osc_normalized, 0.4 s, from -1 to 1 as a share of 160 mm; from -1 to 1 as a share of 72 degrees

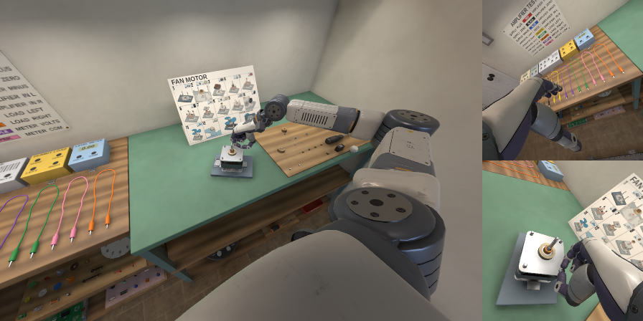R 514 -340 80, -2 11 -99, 87 49 4, 0, tips 18 35 106, 19 56 108, 7 44 71, -10 41 63, -21 39 57. L 380 400 304, 0 0 -100, -100 0 0, 96, tips 15 12 123, 21 -106 124, 4 -106 125, -13 -107 122, -28 -104 102. Base. Camera 114 -47 530, 55 -40 -73, -59 -81 0

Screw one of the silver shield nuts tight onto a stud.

[-0.010, -0.009, -0.001, -0.005, 0.052, -0.494, 1.00, 0.002, 0.015, -0.009, 0.005, -0.021, -0.012, 0.000, 0.001, -0.024, 0.000, 0.003, -0.015, -0.001, 0.002, -0.017, 0.000, 0.000, 0.000, 0.000, 0.000, 0.000, -1.00, 0.000, 0.000, 0.000, 0.000, 0.000, 0.000, 0.000, 0.000, 0.000, 0.000, 0.000, 0.000, 0.000, 0.000, 0.000, 0.000, 0.000, 0.000]
